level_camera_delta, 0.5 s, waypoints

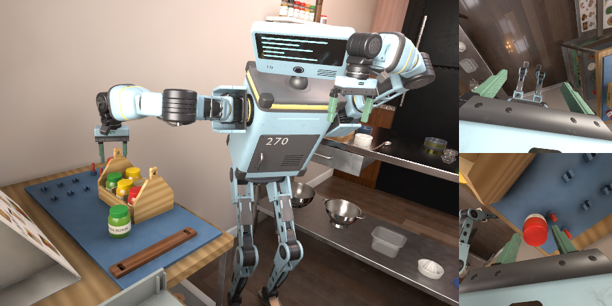R -386 440 1033, 0 100 0, -95 0 -31, 64. L 377 198 910, 0 100 0, -96 0 -26, 110. Base. Camera 529, 3 35 94, 100 -8 0

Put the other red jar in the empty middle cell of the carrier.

R500502500500500500460 L500500500 B500500500
